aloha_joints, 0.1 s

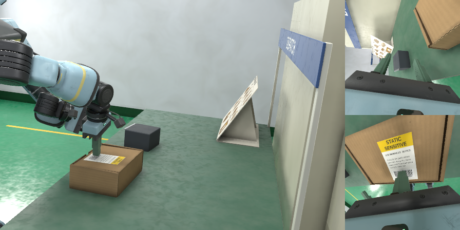R joints 125 20 -114 89 -71 60 -110, 520 -45 96, -3 22 -97, -16 -96 -21, 0. L joints 61 21 -67 124 -32 -115 -17, 488 144 131, 84 41 -35, -31 -15 -94, 60. Torso joints 420. Base. Camera 839 -1293 552, -7 97 -24, 99 9 9
[1.069, 0.363, -1.172, 2.172, -0.558, -2.007, -0.302, 0.55, 2.186, 0.356, -1.984, 1.557, -1.246, 1.044, -1.915, 0.00, 0.420, 0.000, 0.000, 0.000]

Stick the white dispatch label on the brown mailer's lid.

[1.070, 0.362, -1.174, 2.170, -0.559, -2.006, -0.300, 0.55, 2.168, 0.355, -1.993, 1.563, -1.263, 1.025, -1.905, 0.00, 0.420, 0.000, 0.000, 0.000]
